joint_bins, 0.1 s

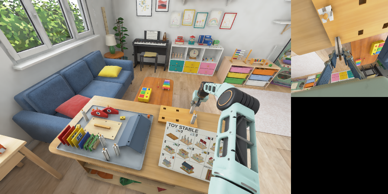R joints 17 70 21 53 -23 37 2, 802 -89 135, 40 1 -91, 0 100 1, 23. Torso joints 443. Base. Camera 3 154 810, 75 17 -63, 22 -98 0

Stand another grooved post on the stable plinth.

128 129 128 127 128 127 128 26 128 128 128 128
